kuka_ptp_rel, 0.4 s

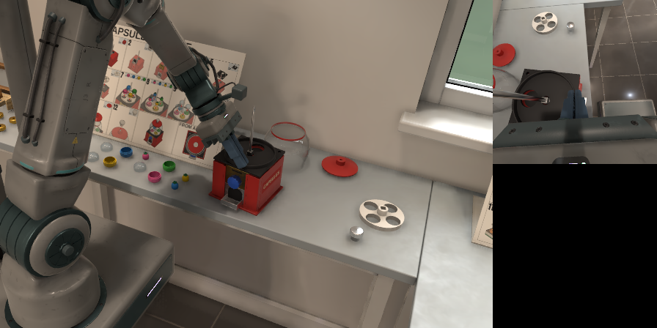R joints -74 16 12 121 -52 51 -59, 226 411 125, 57 3 -82, 4 -100 -1, 1. Torso joints 395. Base. Camera 535 -426 718, -28 78 -56, 92 38 7

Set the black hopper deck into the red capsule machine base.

PTP_REL {A1 -0.14, A2 0.37, A3 -0.01, A4 -0.08, A5 -0.20, A6 0.31, A7 0.15}
GRIP(0.2)
